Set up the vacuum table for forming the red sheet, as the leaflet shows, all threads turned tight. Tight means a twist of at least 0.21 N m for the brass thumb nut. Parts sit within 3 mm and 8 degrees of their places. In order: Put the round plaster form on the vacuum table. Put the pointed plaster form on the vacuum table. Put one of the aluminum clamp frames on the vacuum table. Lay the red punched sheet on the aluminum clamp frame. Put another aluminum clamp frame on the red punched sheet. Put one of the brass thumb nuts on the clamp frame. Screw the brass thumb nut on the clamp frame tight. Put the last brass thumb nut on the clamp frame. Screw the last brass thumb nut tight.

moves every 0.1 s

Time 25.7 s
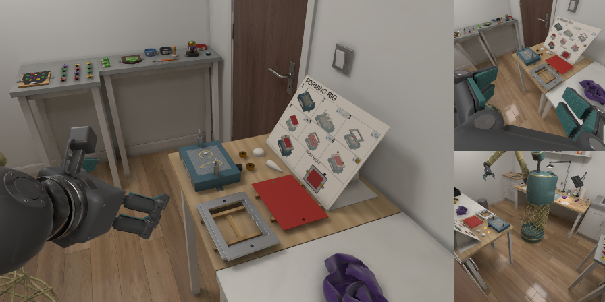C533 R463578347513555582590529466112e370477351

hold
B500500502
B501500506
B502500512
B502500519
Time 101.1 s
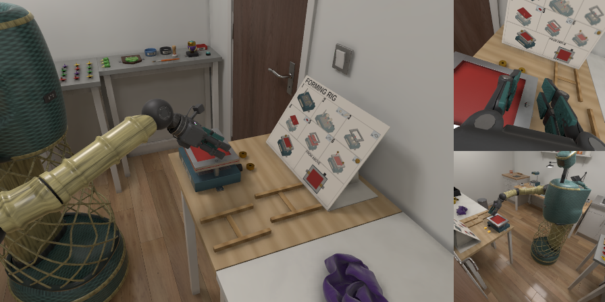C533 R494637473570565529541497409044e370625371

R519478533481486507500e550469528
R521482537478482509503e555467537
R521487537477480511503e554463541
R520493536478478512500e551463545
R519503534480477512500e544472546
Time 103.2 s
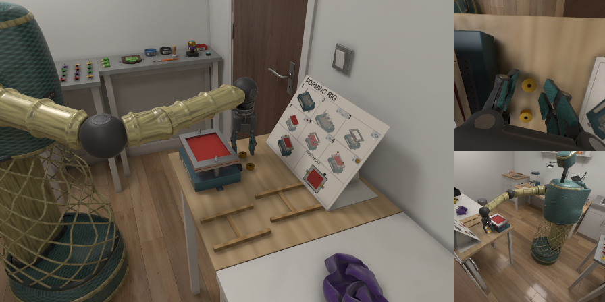C533 R514666509500600500599500510050e421606433

R500509500
R500505500
hold
hold
R499499501500500500492
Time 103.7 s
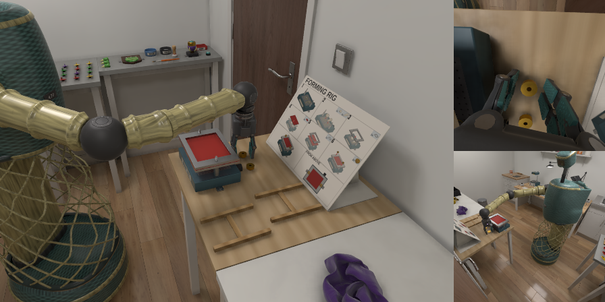C533 R514669509500600500599500510050e421608434

hold
hold
R500500500
R500500500500500500460
R500500500500500500460
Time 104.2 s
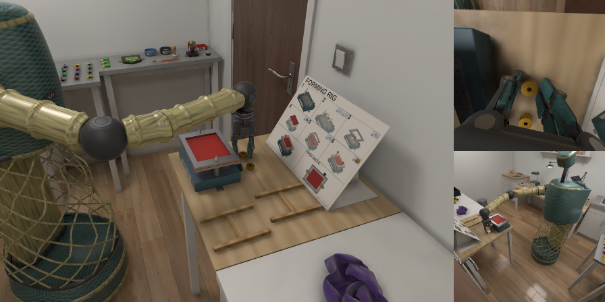C533 R514669509500600500599500510038e421608434

R500500500500500500470
hold
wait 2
R500491500
R499481501500498500500
R496471501500489500500e500490496
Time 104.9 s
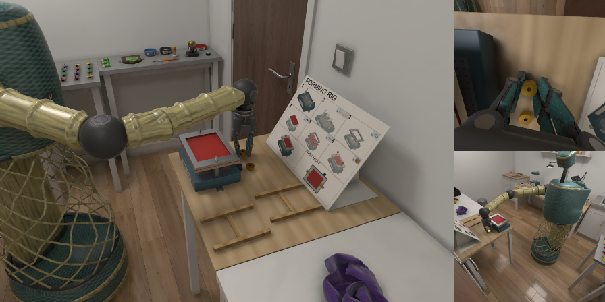C533 R514665509500600500599500511027e421605433

R493466501500479500500e499486493
R490467501500472500500e499484492
R488469501500469501500
R486473502500468501500
R485476503500467500500
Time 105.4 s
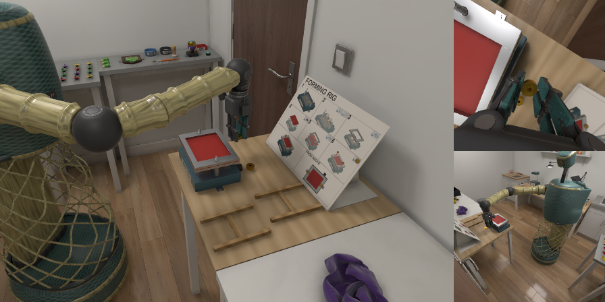C533 R508648510500600500581499559027e421597428

R484478503500467500500
R484480502499467501500
R484481502499467501500e497494493
R483482503500467501500e497494492
R481485503500467501500e497492492
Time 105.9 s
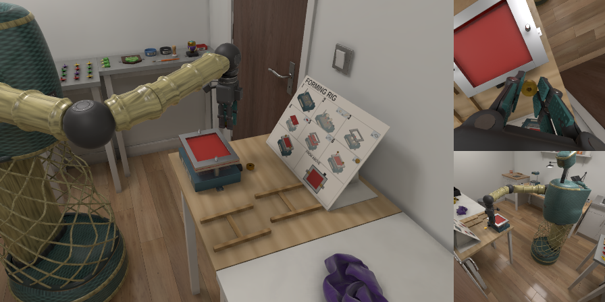C533 R499637511501600500529500596027e419592423

R480484503500467501500e496493491
R479484504500467501500e496494491
R477488504500467501500
R474491504500467500500
R472496503500468500500
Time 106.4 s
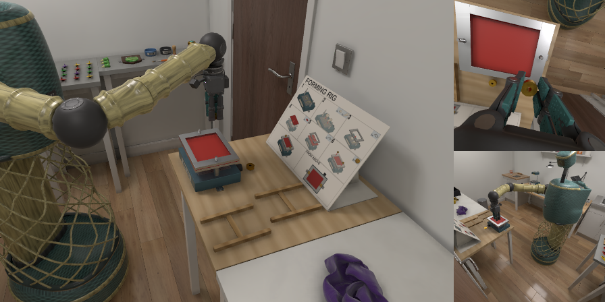C533 R486630513501600500466500594027e416588418

R473507504500470501500
R477518504500474501500
R486522502500484501500
R494519501500493501500
R499510500e501511502
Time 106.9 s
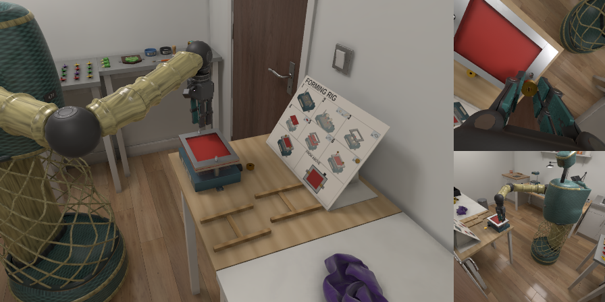C533 R476638514500600500433500574027e414592413

hold
hold
hold
hold
R498501499
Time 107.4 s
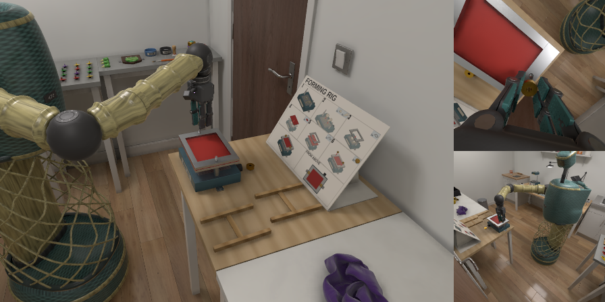C533 R476638514500600500433500574027e414594414

R496501498499500499500
R495501497
R496500497
R497501497
R497503497
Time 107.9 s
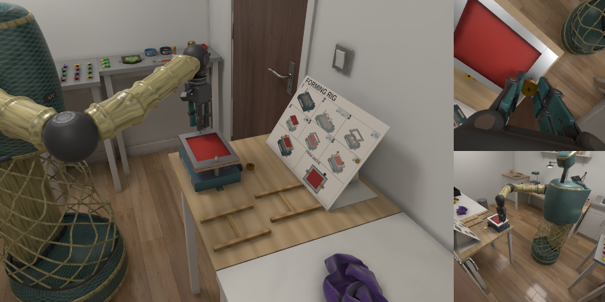C533 R474639513501600499433501574027e413594412

R498504498
R499504500
R500505501
R500505501
R500505501
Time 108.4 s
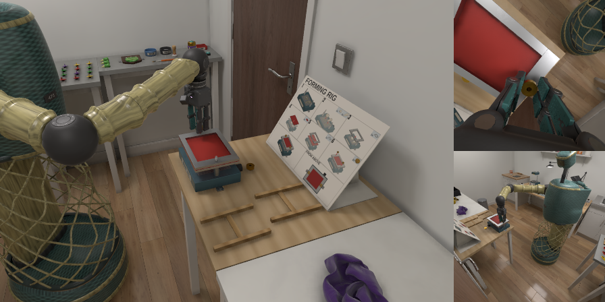C533 R474642512500600499433501574027e413595411

R500505500
R500505500
R500505501
R500500501
hold
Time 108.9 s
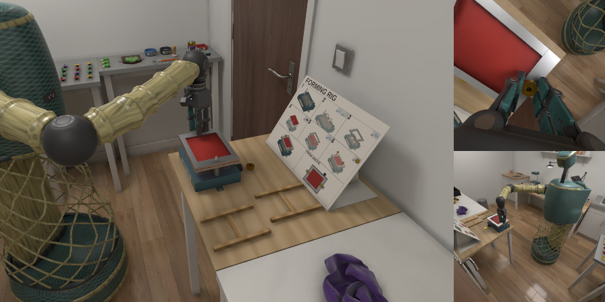C533 R474643512500600499433501574027e412595411

hold
hold
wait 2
R500500501500521499500
R500500501500543499500e500501500
R500500501500550499500
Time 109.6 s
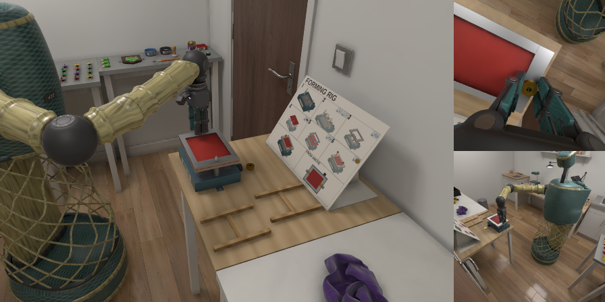C533 R474643512500600499460501592027e412595411

R500500500500550499500e501504502
R500500500500551499500
R500500500500552499500e501503502
R500500500500551499500
R500500500500550499500e501503502
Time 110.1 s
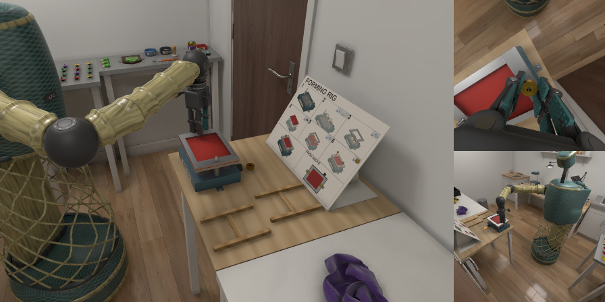C533 R474643512500600499552501585027e413597411

R500500500499551499500
R500500500500551499500e501503502
R500500500500550499500
R500500500500550499500e499504499
R499500499500551499500
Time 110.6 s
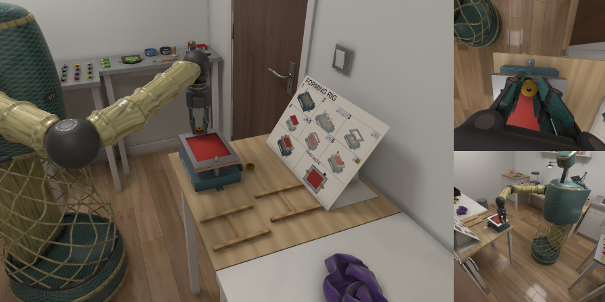C533 R474643512499600499599501514027e413599412

R499500500500551499500e499505499
R499500500500551499500
R499500500500550499500e499505499
R499500500500551499500
R499499500499551499500e499504499
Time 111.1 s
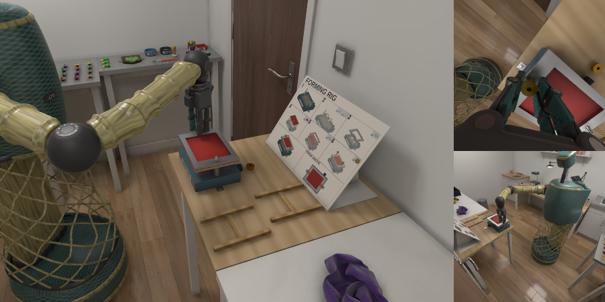C533 R474643512499600500560501420027e412601412

R499499500499551499500
R498499500499551499500e500505501
R498499501499550499500
R499500501500551499500
R499500501500551499500e500505501
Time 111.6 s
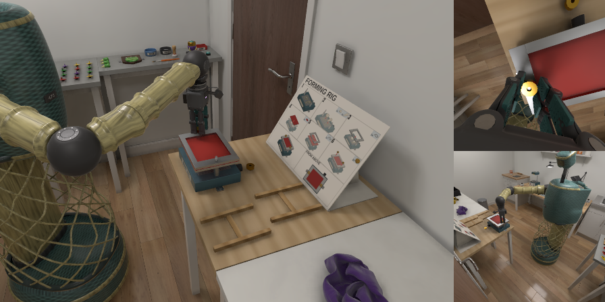C533 R474643512500600500478500402027e412603412

R499500501500551500500
R499500501500551500500e500505501
R499500501500550499500
R499500501500550499500e500508502
R499500501500551499500
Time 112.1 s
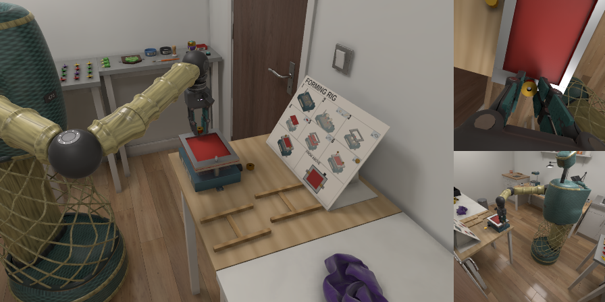C533 R474644512500600499407500464027e412606412

R499499501501550499512
R500500502501523499500e500487497
R500500501500483500500e500463493
R500499500500458500500
R500499500500451500500
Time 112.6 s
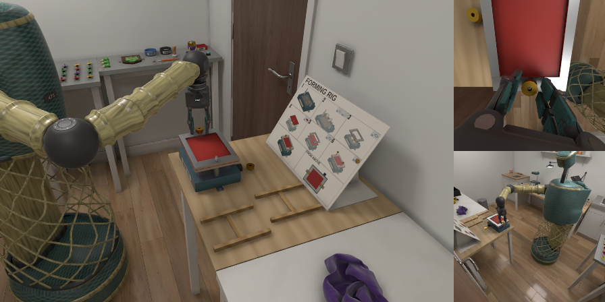C533 R474643512500600499401500483039e412597411

R500500500500450501500
R500499500500450501500e500498500
R499499500500451500500
R500500500500451500500
R500500500500451501500e500500500
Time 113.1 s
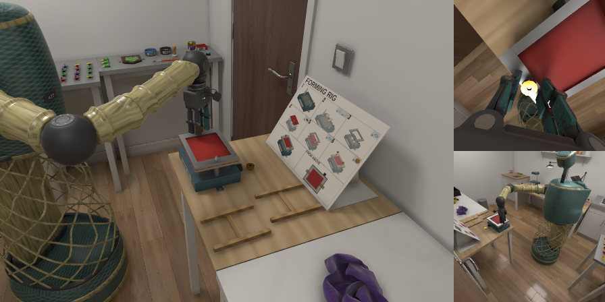C533 R474643512500600500456500410039e412594411

R500500501500450501500
R500500501500451501500e500499500
R500499500500451500500
R500500500500450500500e500500500
R500500500500450501500
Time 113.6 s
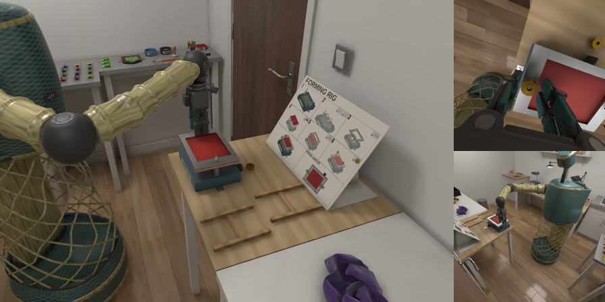C533 R474643512500600499539499408039e412594411

R500500500500450501500
R500499500500451500500e500500500
R499499501500451500500
R499500501500451501500
R500500500499451501500e500499500
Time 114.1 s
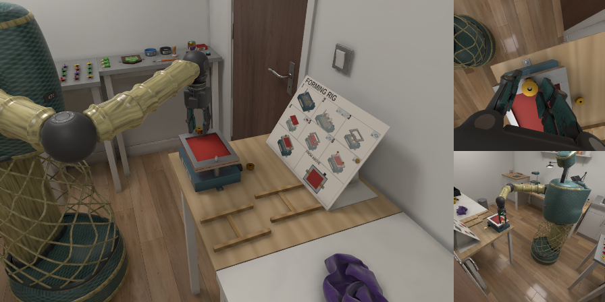C533 R474643512500600499599500488039e413593411

R500500500500451500500
R500500500500450501500
R500499500500451501500e500500500
R500500501500450501500
R500501501500451500500
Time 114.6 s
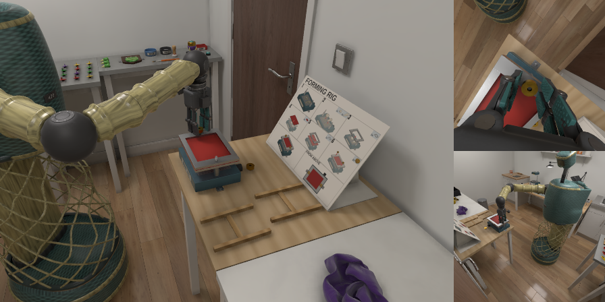C533 R474644512500600499567501574039e413592411

R500500500500451500500e500500500
R499500500499451500500
R500500500499451501500
R500499500500450501500e500500500
R500499500500451501500
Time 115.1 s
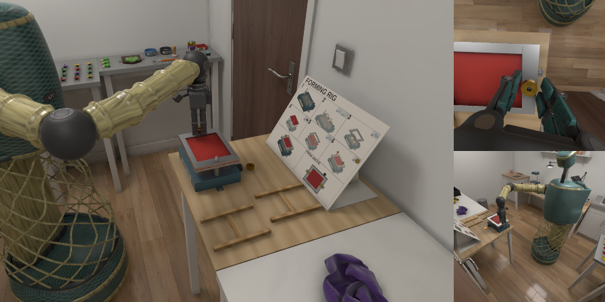C533 R474644512500600499479501598039e412592411

R500500500500451500500
R500500501500452500500e500500500
R500499501500467500500
R500499500500487500500
hold
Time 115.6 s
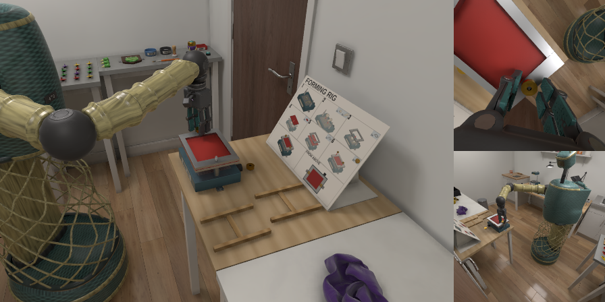C533 R474643512501600500423501564039e412591410

hold
R500500500500521500476
R500500500500542500500
R500500501500549500500
R500500500500550499500
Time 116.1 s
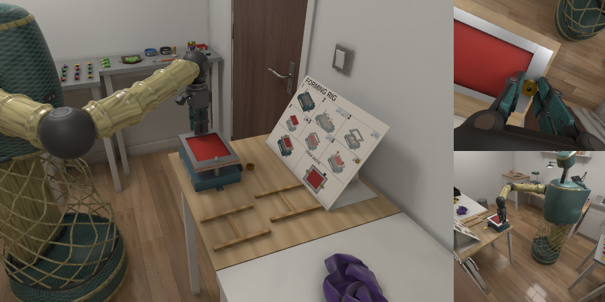C533 R474644512500600499463501593027e412590411

R500500500501550499500
R500500500501550499500
R500500500500549500500
R500500500500549500500
R500500500501549499500
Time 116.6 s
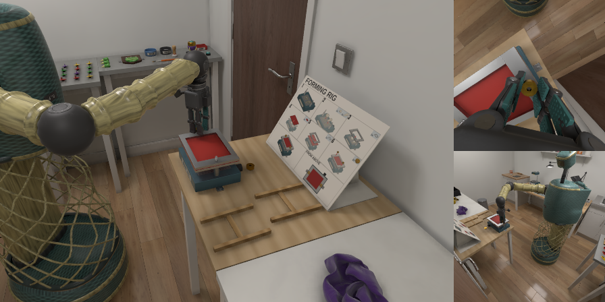C533 R474644512500600499554500584027e412588410

R500500500501550499500
R500500500500550499500
R500500500500550499500
R500500500501549499500
R500500499501549499500
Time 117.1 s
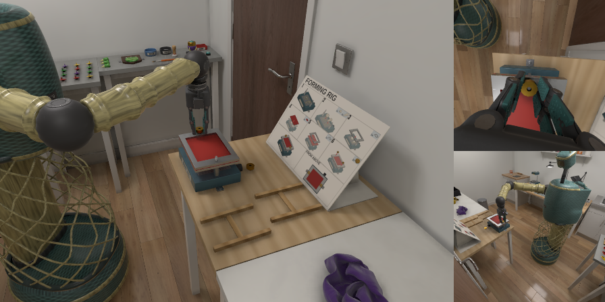C533 R474644512500600500600500505027e412585411

R500500499500549499500
R499500500500550499500
R499500500500550499500
R499500500500549499500
R499500500500549499500
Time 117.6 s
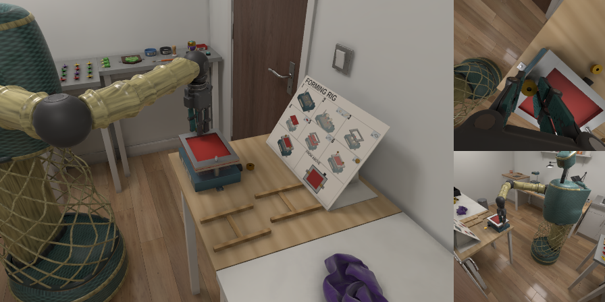C533 R474644512501600501562500422027e412582410

R499500500500549499500
R499500500500549500500
R499500500500550500500
R499500500500549500500
R499500500500549500500
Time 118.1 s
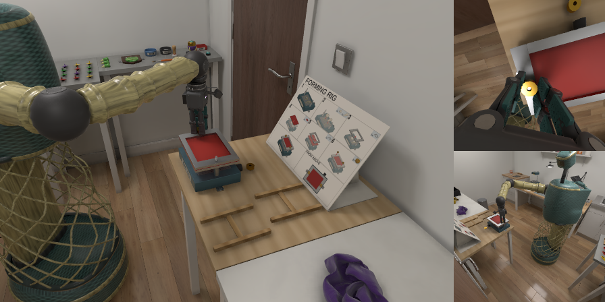C533 R474644512501600500473500404027e412578410

R499500501500550499500
R499500501500550499500
R500500501501549500500e502552497
R500500501501549500500
R500500500502554499500
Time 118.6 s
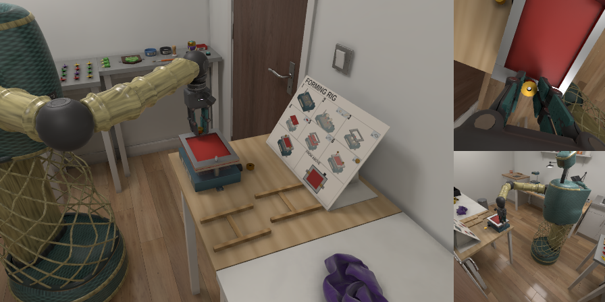C533 R474644512500600499406500465027e412587411

R500500501501552499500
R500500501500538499512
R500500501500499499500
R500500500500465500500
R500499500500452500500
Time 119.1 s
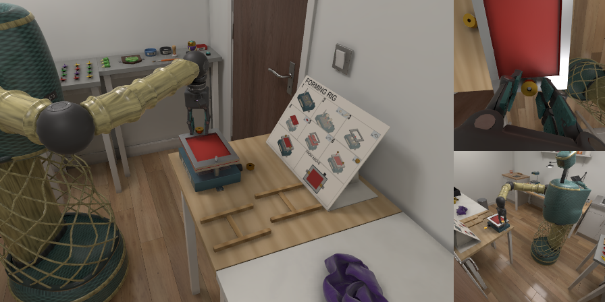C533 R474644512501600499400501491039e412587410

R500500500500450500500
R500500500499450500500
R500500500499450500500
R500499501499451501500
R500499501500451501500
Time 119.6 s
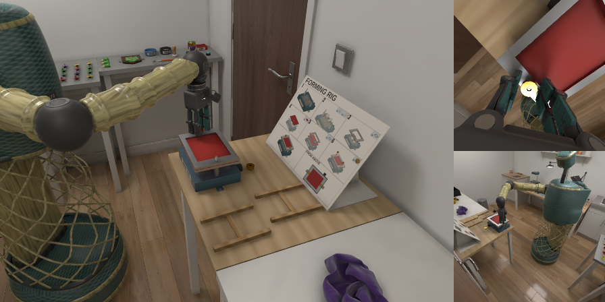C533 R474644512501600499450500413039e412585410

R500500500500450500500
R499500500500451500500
R499499500499451500500
R500500500499450500500
R500500501500450501500
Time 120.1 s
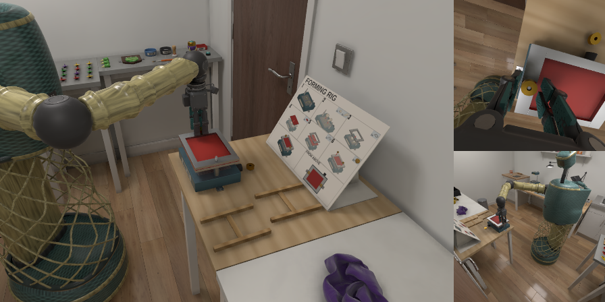C533 R474644512502600500542499409039e412583410

R500500500500451501500
R500500500499451500500
R500500500499451500500
R500499501500450501500
R500500500500451501500
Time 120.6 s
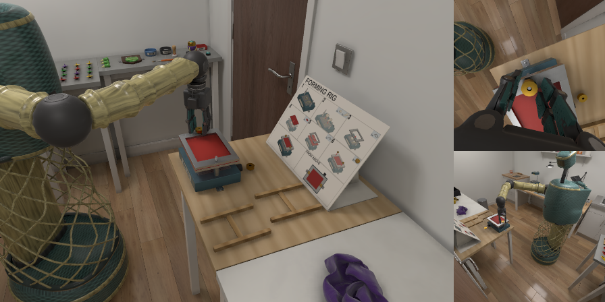C533 R474644512501600500598499481039e412582410

R500500500499451500500
R500500500499450500500
R500499501500450501500
R500500500500450501500
R499500500499451500500
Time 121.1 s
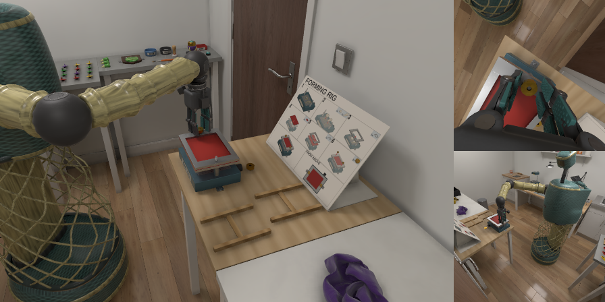C533 R474644512500600500579500561039e412582410

R499500500499451500500
R500499501500451500500
R500500501500450501500
R500500500499450501500
R500500500499450500500
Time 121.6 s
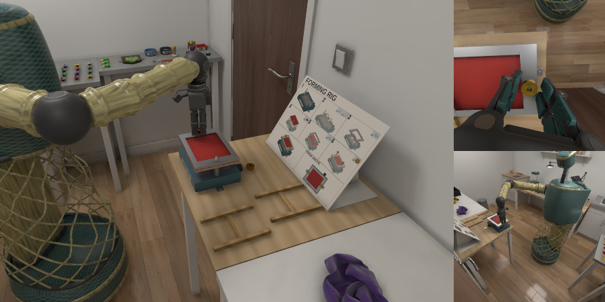C533 R474644512500600500487500599039e412581411

R500499500500450500500
R500500500500450500500
R500500500499461500500
R500500501499480500500
hold
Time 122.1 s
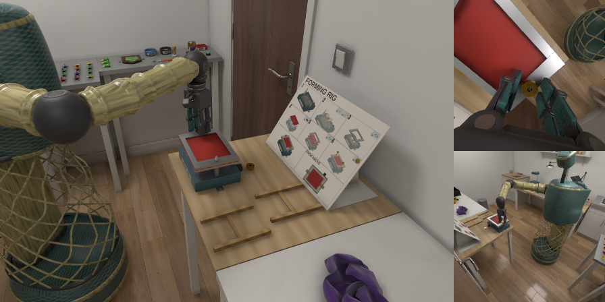C533 R474644512501600499423501564039e412580411

Re502545498
hold
hold
R500499500
R498499501500510500476
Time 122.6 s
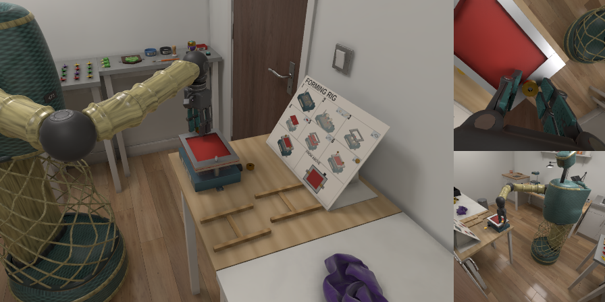C533 R474644512501600499423501564039e412592410

R500500501500530500500
R501501500501544500500e500501500
R500500500501548499500e500503500
R500500500500550499500
R500500500501549500500e500502500
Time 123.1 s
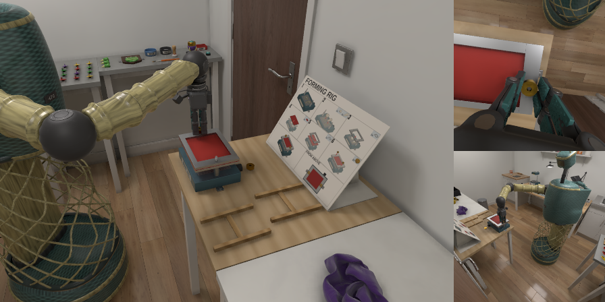C533 R474644512501600499479501598027e412592410

R501500499501550499500
R501500499500549499500
R501500499500549499500
R501500499501550499500
R501499499501550499500
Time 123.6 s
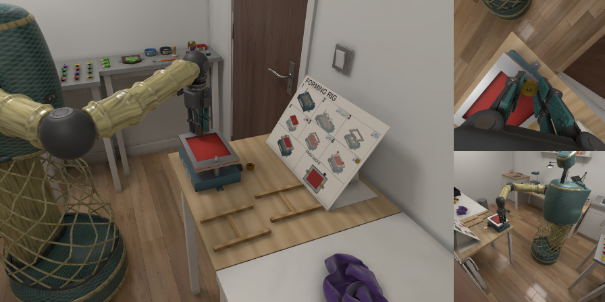C533 R474644512500600499568500574027e412591410

R501499499500550499500
R501499499500550499500
R501499499500550499500
R501499499500550498500
R501499498500549498500
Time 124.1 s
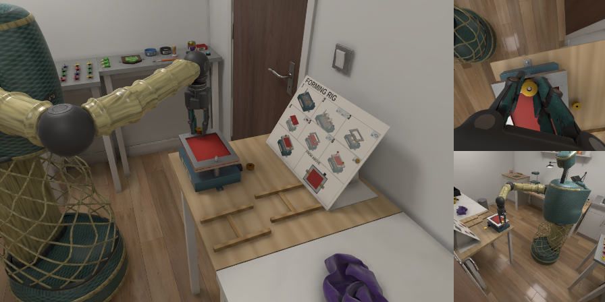C533 R474644512500600500598500479027e412588410

R501499498500550498500
R501499498500549499500
R501499498500550499500
R501500498500550499500
R501500498500550499500
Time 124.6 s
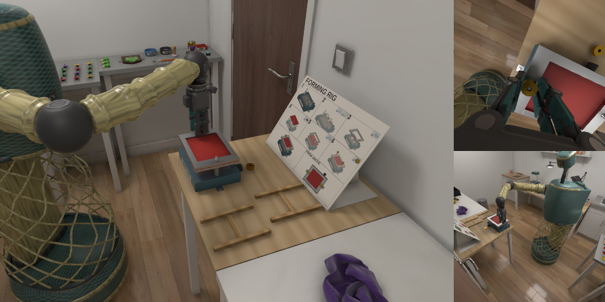C533 R474644512500600500539500408027e412586410

R501499498500549499500
R501499499500549499500
R501499499500550499500
R501499499500550499500
R501499499500550499500
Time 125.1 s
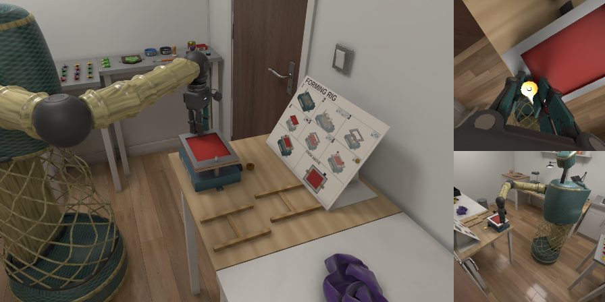C533 R474644512500600500448500414027e412582410

R501499499500550499500
R501499499499549499500
R501499499499549499500
R501499499500550498500
R501499499500550498512
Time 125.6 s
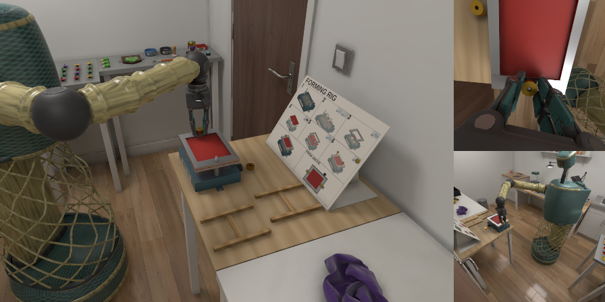C533 R474644512500600500402500483027e412578411

R501499499500523499500
R500500499499482500500
R500500500499458500500
R500499501500451500500
R500499501500450500500
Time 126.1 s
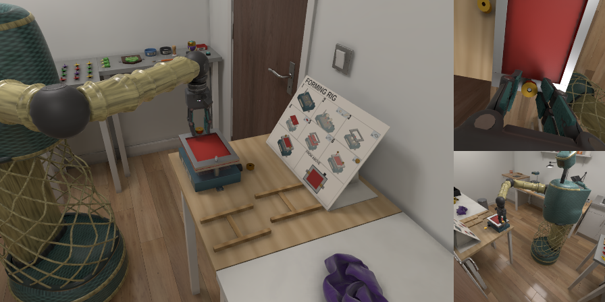C533 R474644512501600499404500473039e412577411

R500500500500451500500
R500500500499451500500
R499500500499450500500
R499500501500450501500
R500500500500450501500
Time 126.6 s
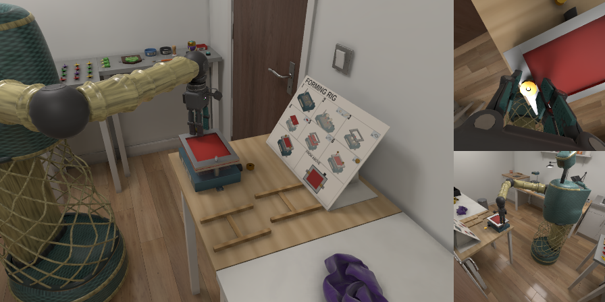C533 R474644512501600500475500403039e412577411

R500500500499451500500
R500500500499450500500
R500499501500450501500
R500500500500451501500
R500500500500450500500
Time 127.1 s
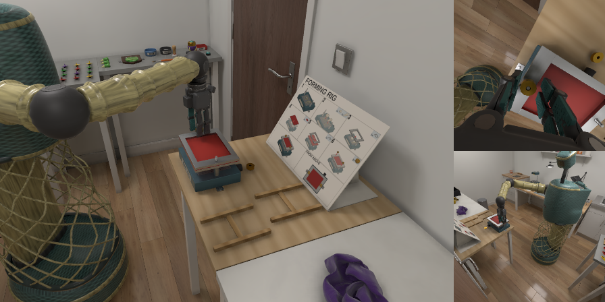C533 R474644512501600500564499423039e412577411

R500500500500451500500
R500499501499451500500
R500500501499451500500
R500500500499450501500
R500500500499450501500
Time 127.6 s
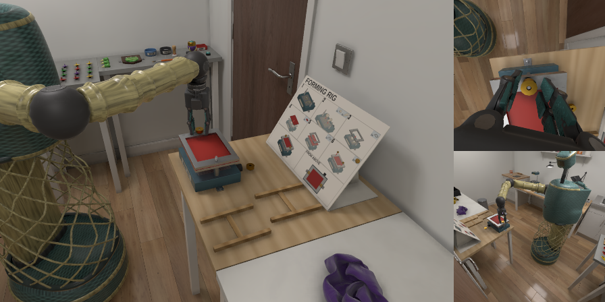C533 R474644512501600500600499497039e412578411

R500500500500450501500
R499500500500451501500
R499499500500451500500
R500499501499450500500
R500500501499450500500
